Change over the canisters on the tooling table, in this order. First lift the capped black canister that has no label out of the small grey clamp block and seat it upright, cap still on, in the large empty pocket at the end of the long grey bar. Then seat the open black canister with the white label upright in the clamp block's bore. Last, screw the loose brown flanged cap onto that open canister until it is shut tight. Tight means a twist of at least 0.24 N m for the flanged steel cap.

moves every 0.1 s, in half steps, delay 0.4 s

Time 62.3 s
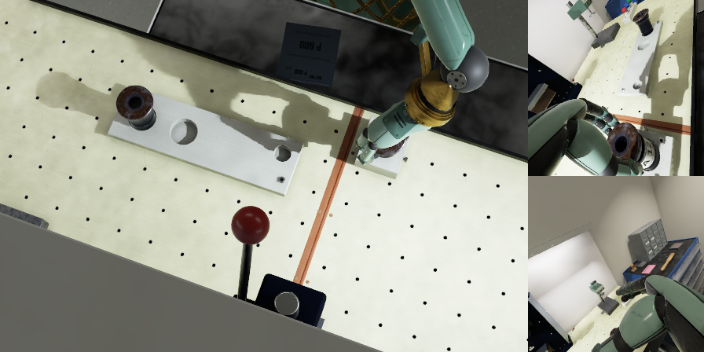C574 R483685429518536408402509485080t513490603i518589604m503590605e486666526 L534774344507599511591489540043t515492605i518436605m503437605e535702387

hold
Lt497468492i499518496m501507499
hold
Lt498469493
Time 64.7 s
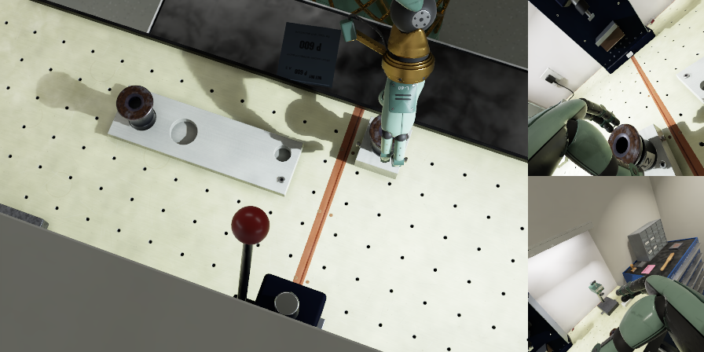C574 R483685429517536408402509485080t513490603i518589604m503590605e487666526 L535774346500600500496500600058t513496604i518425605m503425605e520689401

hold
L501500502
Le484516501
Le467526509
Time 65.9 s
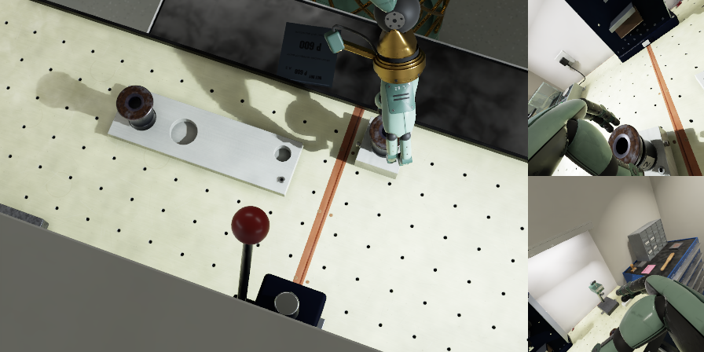C574 R483685429517536408402509485080t513490603i518589604m503590605e487666526 L535773346500600500482500598058t513496604i518425605m503425605e509699406

hold
Li500505500m500505500
Li500505500m500505500
Li500505500m500505500
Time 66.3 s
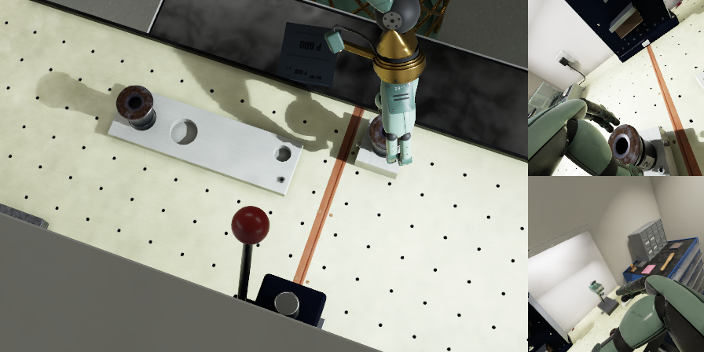C574 R483685429517536408402509485080t513490603i518589604m503590605e487666526 L535774346500600500481500598057t512496604i518426605m503426605e507702407

Li500505500m500505500
Li500502500m500505500
Lt501493500i500503499m500502499
Lt501480499i500510498m500504499
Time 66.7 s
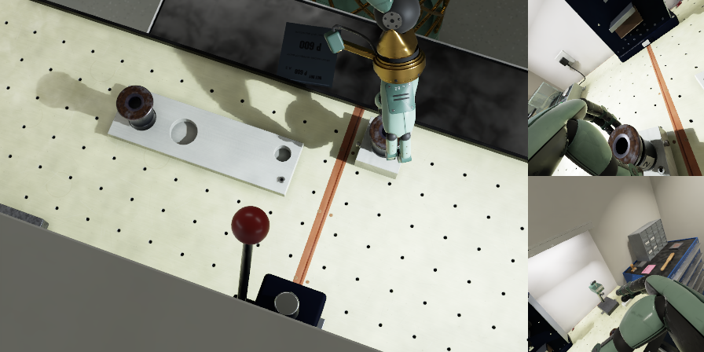C574 R483685429517536408402509485080t513490603i518589604m503590605e487666526 L535774346500600500481500598050t512496604i518433605m503433605e507702407

Lt502469496i499517497m500508498
L501498502502498499500t502468494i499519496m500509497
L499496492513498500500t502469493i499521495m500512497
L503494484521502499500
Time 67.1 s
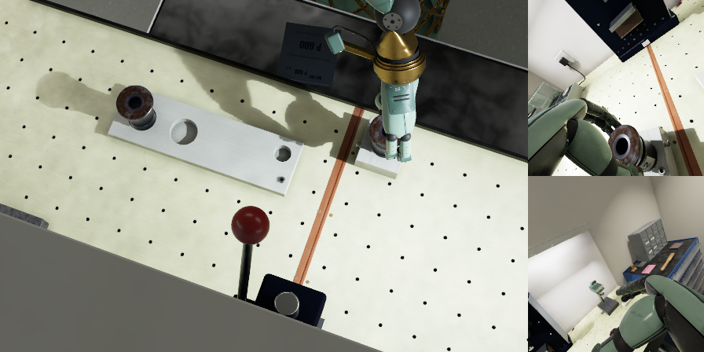C574 R483685429517536408402509485080t513490603i518589604m503590605e487666526 L535774346500600500481500598047t513495604i518435605m503435605e507702407

L504494486515512499500
L503496495505526503500i499521495m501511497
L502496499502546506500
L500496500501564508500
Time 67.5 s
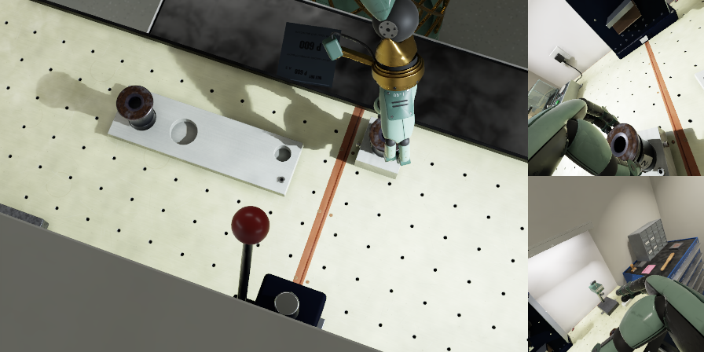C574 R483685429518536408402509485080t513490603i518589604m503590605e487666527 L535774344501600510481491598043t513491604i518436605m503436605e512697403

L500496500499570511500
L501496502499568511500e541506471
L501496502498556507500t500468493i499518495m501508498
L501496502497540505500
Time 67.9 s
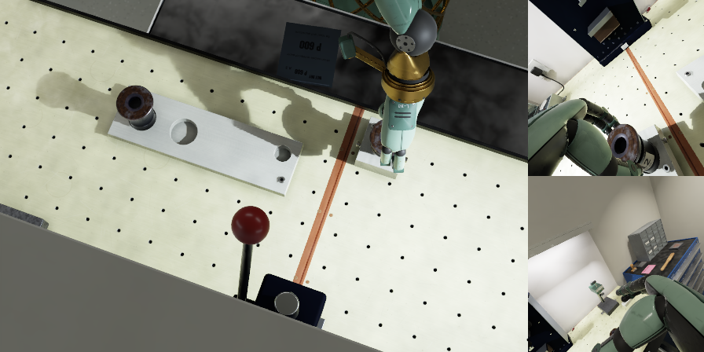C574 R483685429518536408402509485080t513490603i518589604m503590605e487666526 L535774343501599513507487599043t513493604i518437605m503438605e517695400

L501496502499522503500
hold
hold
L501496510488500502500t498477496i500513497m500506498
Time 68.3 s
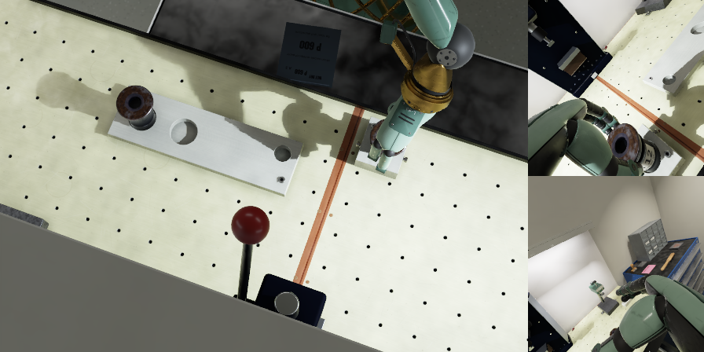C574 R483685429518536408402509485080t513490603i518589604m503590605e487666526 L535774344501599513553489584043t514493604i518437605m503438605e527695393

L502496518480500503500t499493500i500504500m500502500
L501496521482500502500t501501500i500499500m500499500
L502496518487498500500t502502500i499498500m500499500
L502496512493484498500t501503500i499498500m500497500
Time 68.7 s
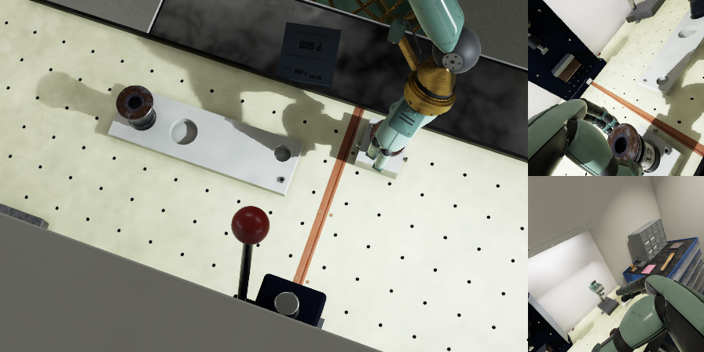C574 R483685429518536408402509485080t513490603i518589604m503590605e487666526 L535774344501599512556490583043t514493604i518437605m503438605e528695393

L500496506497464499500t501503500i500496500m500495500
L501498504500448500500t500505500i500491500m500489500
L501500504500436500500t499502500i500491500m500489499
L503500503500434500500t499498500m500493499
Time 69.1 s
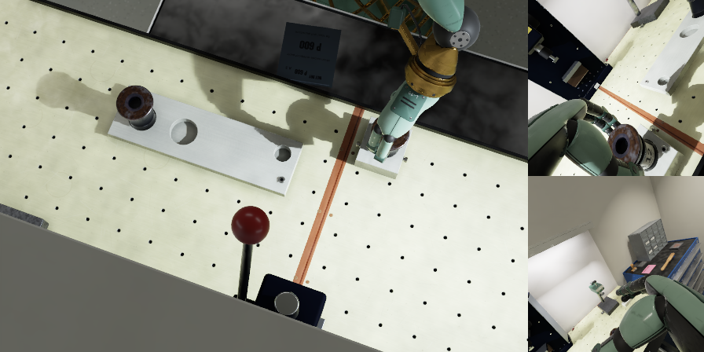C574 R483685428517536408402509485080t513490603i518589604m503590605e487666527 L535774346500600499551501586049t514496604i517434605m503435606e526691396

L503500501500440500500t499497500i500499500m500499500
L503500501500452500500t499497500i500501500m500502500
L503500503500466500500
L501498504500482500500
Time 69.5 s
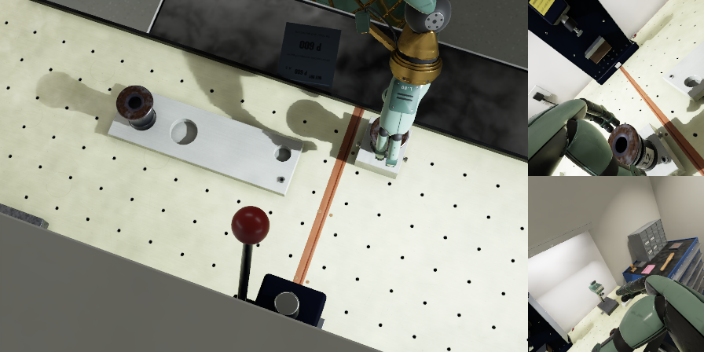C574 R483685429517536408402509485080t513490603i518589604m503590605e487666527 L535773346500600499508501600063t514499604i517424606m503423605e519691401

hold
hold
hold
hold
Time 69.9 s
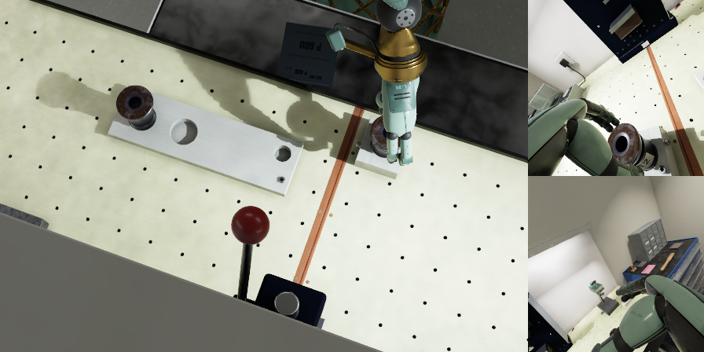C574 R483685429517536408402509485080t513490603i518589604m503590605e487666526 L535773346500600500481500598059t513497604i517425606m503425605e517690403

Le484516503
Le471528508
Le466536511
L501500504e466544511
Le465550514
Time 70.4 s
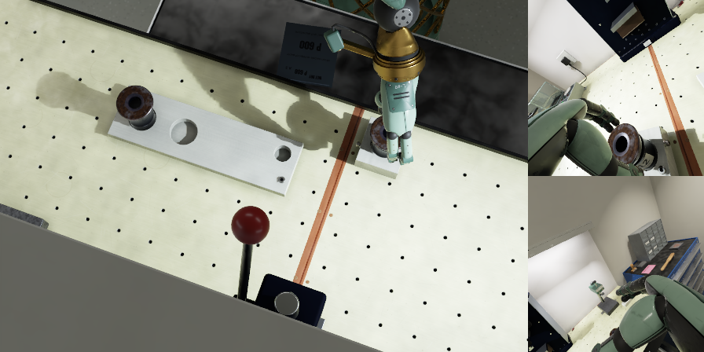C574 R483685429517536408402509485080t513490603i518589604m503590605e487666526 L535773346500600500481501598059t513496604i517425606m503425605e515691404

Le467552515
hold
hold
hold
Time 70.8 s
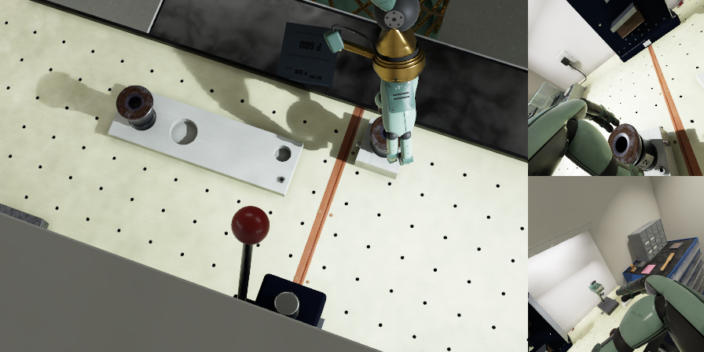C574 R483685429517536408402509485080t513490603i518589604m503590605e487666526 L535773346500600500481500598059t513496604i517425606m503425605e507700407

Lt500495500i500503500m500504500
Lt500494500i500504500m500505500
Lt500494500i500504500m500505500
Lt500500501i500504500m500505500
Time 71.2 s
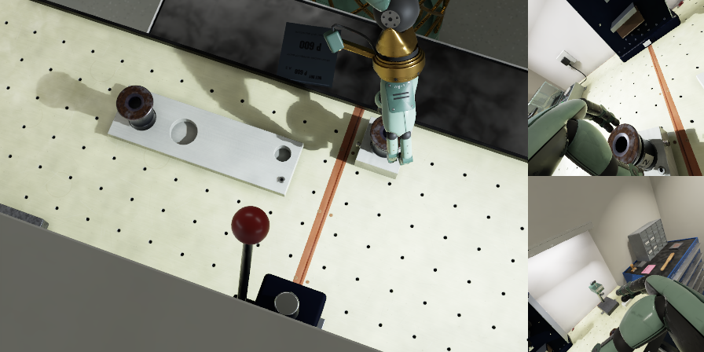C574 R483685429517536408402509485080t513490603i518589604m503590605e487666526 L535773346500600500481500598059t513496604i517425606m503425605e505704408

Lt500501500i500504500m500505500
Lt500499500i501500500m501500500
Lt501486499i500505500m500502500
Lt502474496i500512498m500505499
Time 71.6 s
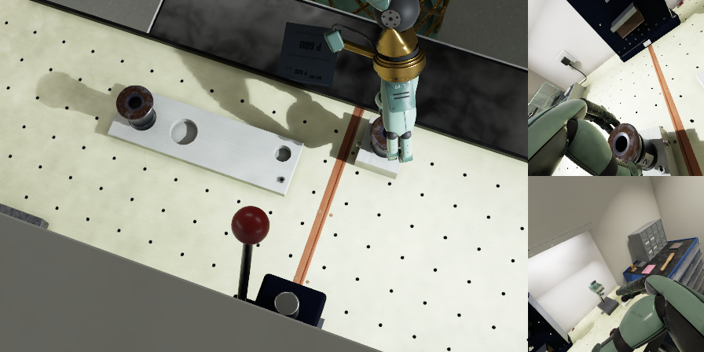C574 R483685429517536408402509485080t513490603i518589604m503590605e487666526 L535773346500600500481501598051t513493604i517429606m503430605e505704408

L501500502502500499500t502468493i499519497m500509498
L496500493511500494500m500510498
L490498484518502490500t502470493i499522496m501513498
L492494488515512493500t502472493i499523495m501513497
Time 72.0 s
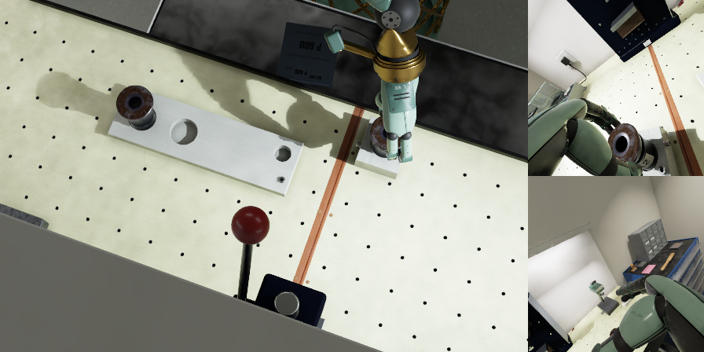C574 R483685429517536408402509485080t513490603i518589604m503590605e487666526 L535773346500600500481500598047t513491604i518431606m503431605e505704408

L496494493508530499500i500521495
L497496497506558504500t503469492i500519496m501511498e529492473
L495496497505582509500
L493496498506598511500
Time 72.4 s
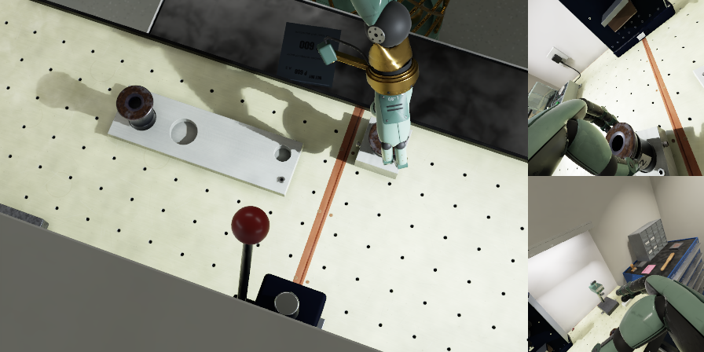C574 R483685429518536408402509485080t513490603i518589604m503590605e487666526 L534774344506599510484491598042t513489604i518434605m503434605e509700405

L493496498506606513500
L494496500507610515500i499516497m500508498e570518451
L494496500507608515500
L494496500506600513500
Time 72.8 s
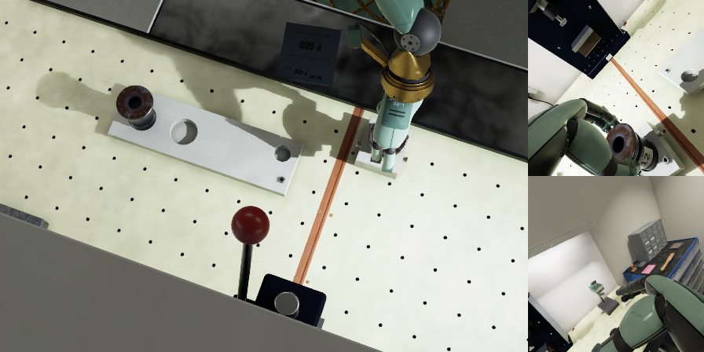C574 R483685429518536408402509485080t513490603i518589604m503590605e487666526 L534774344508599511540487591042t513490605i518436605m503435605e518698397

L492496503506590511500t499466491
L494496502504572507500
L494496502504552505500
L494494502501528504500t497467491i499517496
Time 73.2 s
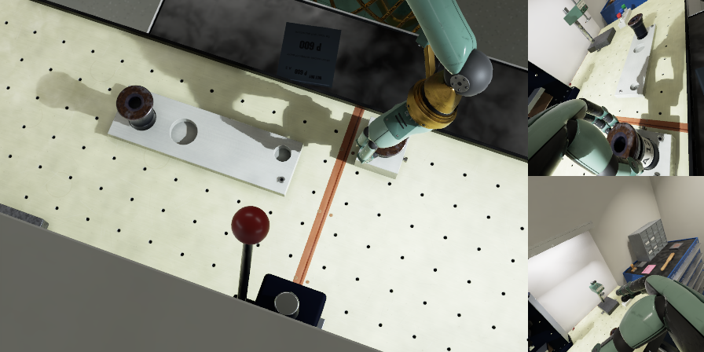C574 R483685429517536408402509485080t513490603i518589604m503590605e486666526 L534774344507599511594490534042t516491605i518436605m503436605e533704388

L496494501501510502500
hold
hold
L499496509489502506500t497475495i499514498m501506499e485486505
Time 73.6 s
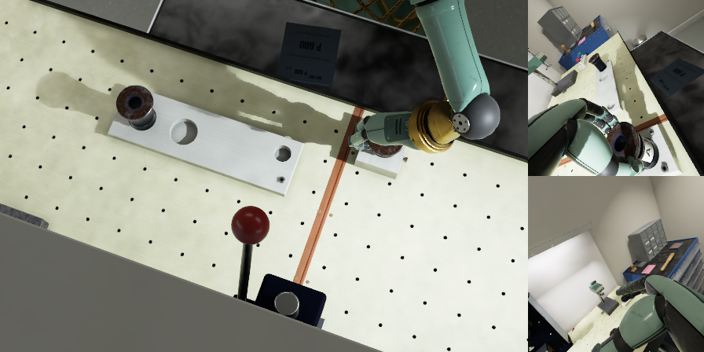C574 R483685429517536408402509485080t513490603i518589604m503590605e486666526 L534774345507599511600493495042t516490605i519435605m503436605e541711384

L504496518482502510500t499492499i500505499m500502499e479470507
L506494519484500510500t501501500i500499500m500499500e487472506
L508494516489496506500t502503500i500498500m500499500
L506494513495476504500t502503500i500497500m500498500
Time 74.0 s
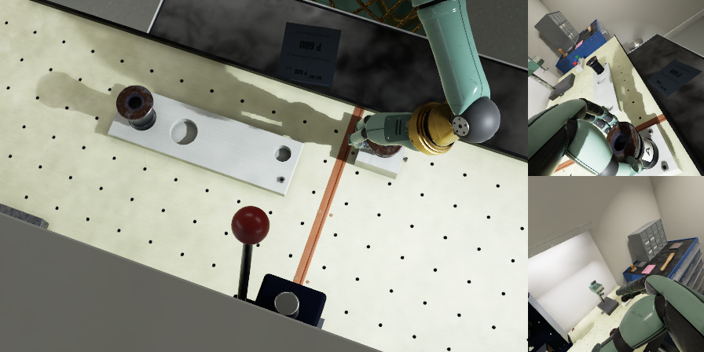C574 R483685429517536408402509485080t513490603i518589604m503590605e486666526 L534774345505599509600495494042t515489604i519435605m503435605e540710384

L503496508498454501500t501503500i500497500m500496500
L499496504500430500500t499506500i499492500m500491500e472474516
L499498503500414500500t498504500m500491500
L500500500500406500500t497501500i499497500m500495500
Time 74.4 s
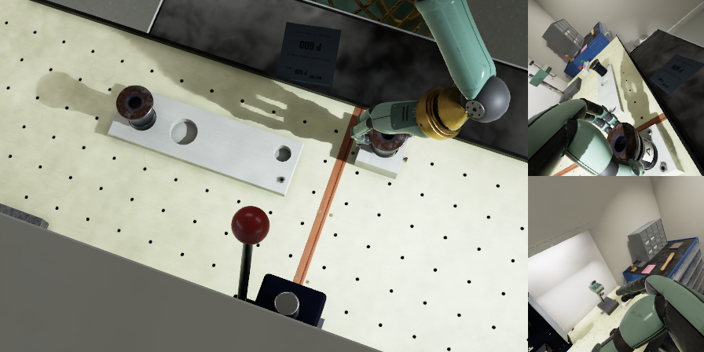C574 R483685428517536408402509485080t513490603i518589604m503590605e487666527 L535774347500600500600500502048t516493604i519432605m503433605e537703386

L502500499500400500500m501500500e453474530
L503498501500400500500
L503498503500402500500t499499500
L503500503500408500500m500501500
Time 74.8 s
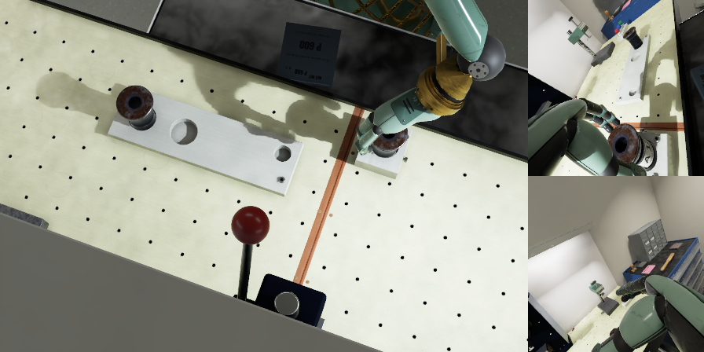C574 R483685429517536408402509485080t513490603i518589604m503590605e487666527 L535774346500600500580500560061t514498604i518425606m503424605e531696391

L503500503499420498500
L503498503499436498500
L503498503500454500500
L503500501500476500500
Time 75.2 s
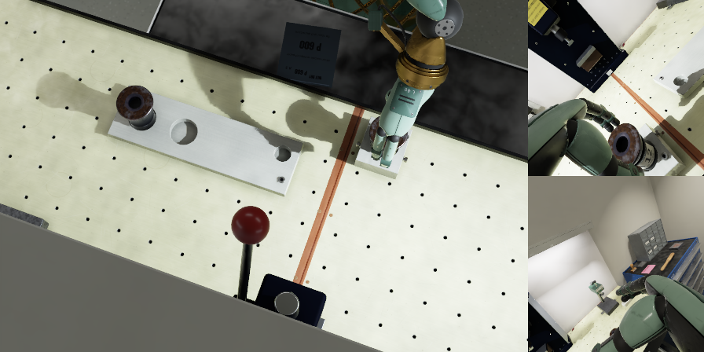C574 R483685429517536408402509485080t513490603i518589604m503590605e487666526 L535774346499600500517500599059t513497604i518425606m504425605e520692400

hold
L501498502500500500500
L499498504
hold
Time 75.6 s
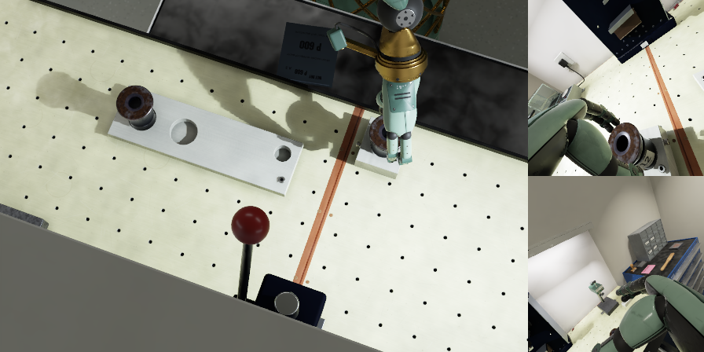C574 R483685429517536408402509485080t513490603i518589604m503590605e487666526 L535774346500600500481500598058t513496604i518425606m504425605e517691403

hold
Le490512501
Le475526506
Le468532511
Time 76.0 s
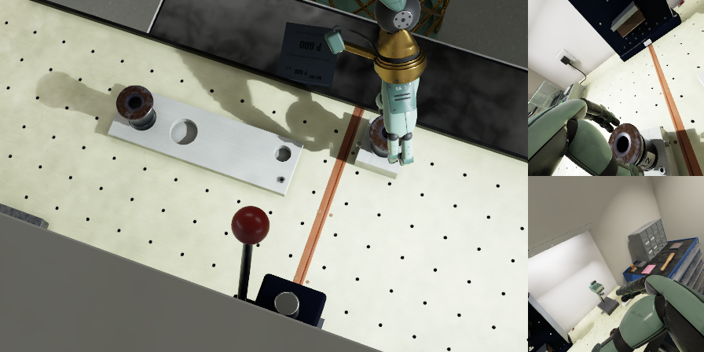C574 R483685429517536408402509485080t513490603i518589604m503590605e487666526 L535774346500600500480500598058t513496604i518425606m504425605e517690403

Le466542511
Le465550514
L503500503e467550515
L503500503e482532508
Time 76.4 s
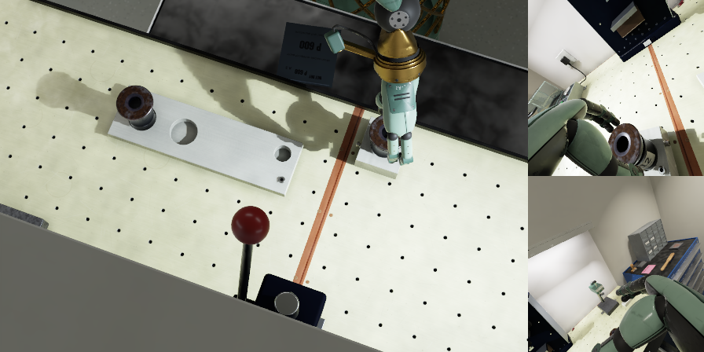C574 R483685429517536408402509485080t513490603i518589604m503590605e487666526 L535773346500600500480500598058t513496604i518425606m504425605e512695405

hold
hold
Lt500496500i500502500m500503500
Lt500495500i500504500m500505500
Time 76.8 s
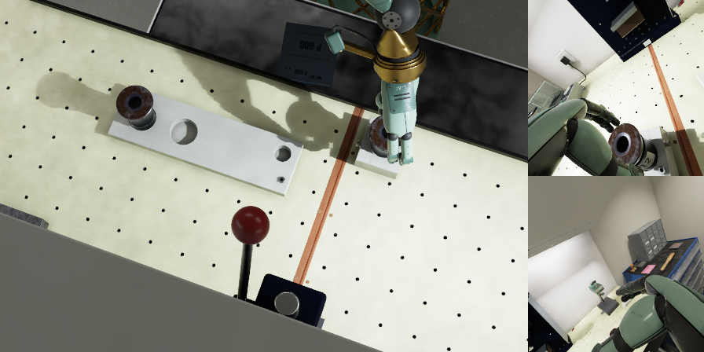C574 R483685429517536408402509485080t513490603i518589604m503590605e487666526 L535774346500600500480500598058t513496604i518425606m504425605e505704408

Lt500495500i500504500m500505500
Lt500501500i500504500m500505500
Lt500501500i500504500m500505500
Li500505500m500505500
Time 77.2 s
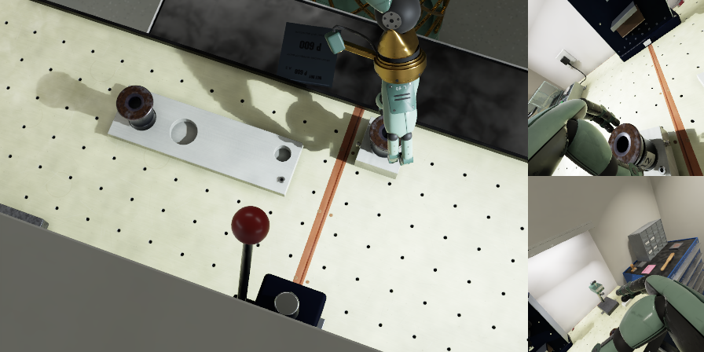C574 R483685429517536408402509485080t513490603i518589604m503590605e487666526 L535774346500600500480500598054t513495604i518427606m504428605e505704408

Lm499500500
Lt500495500i500502499m500501499
Lt501482499i500508499m500505499
Lt502471496i500515497m500509498
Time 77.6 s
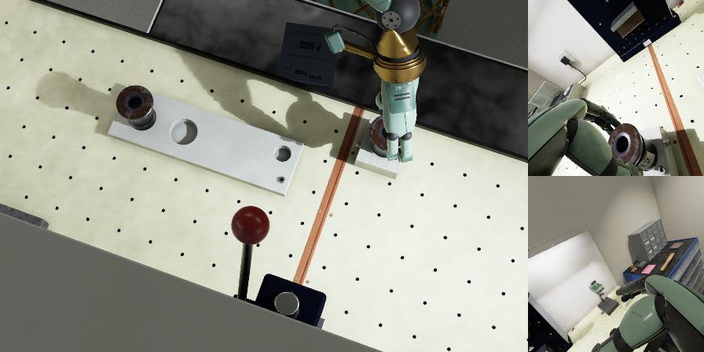C574 R483685429517536408402509485080t513490603i518589604m503590605e487666526 L535774346500600500480500598050t512495604i518432606m504433606e505704408

Lt502469494i499519496m500511497
L494498496509500495500t502469493i499521496m500512497
L489498487520500489500i499521495m501512497
L491494486514512491500
